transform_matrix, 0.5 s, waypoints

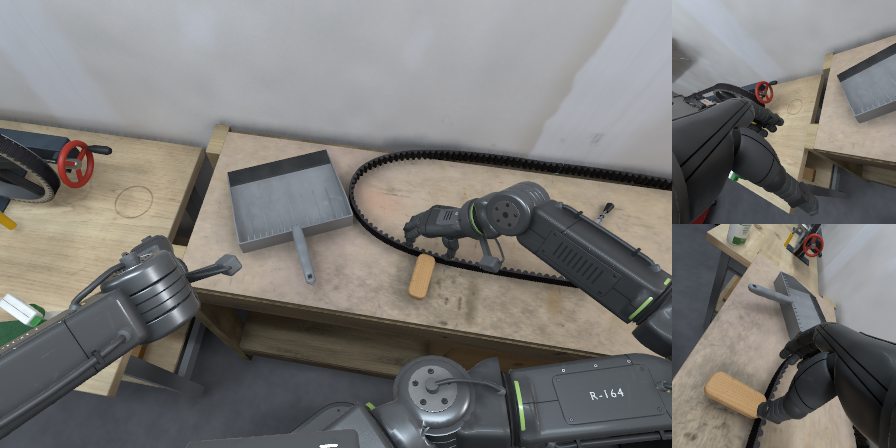R 269 -410 1037, -7 5 -100, 87 50 -4, 56, tips 13 5 105, 18 73 105, 3 74 105, -10 74 102, -23 76 91. L 410 -30 1183, 0 0 -100, -100 0 0, 81, tips 13 10 103, 18 -89 104, 3 -90 105, -11 -90 102, -24 -88 86. Camera 108 -89 1755, 37 -26 -89, -58 -81 0
right matrix: -0.497 0.865 -0.066 0.269 0.865 0.500 0.045 -0.410 0.072 -0.035 -0.997 1.037; gripper: 0.056; thumb: 0.013 0.005 0.105; index: 0.018 0.073 0.105; middle: 0.003 0.074 0.105; ring: -0.010 0.074 0.102; little: -0.023 0.076 0.091
left matrix: 0.001 -1.000 -0.003 0.410 -1.000 -0.001 0.001 -0.030 -0.001 0.003 -1.000 1.183; gripper: 0.081; thumb: 0.013 0.010 0.103; index: 0.018 -0.089 0.104; middle: 0.003 -0.090 0.105; ring: -0.011 -0.090 0.102; little: -0.024 -0.088 0.086

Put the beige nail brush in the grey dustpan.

right matrix: -0.554 0.830 -0.064 0.253 0.829 0.557 0.041 -0.400 0.070 -0.030 -0.997 0.940
left matrix: 0.001 -1.000 -0.001 0.410 -1.000 -0.001 0.001 -0.031 -0.001 0.001 -1.000 1.183
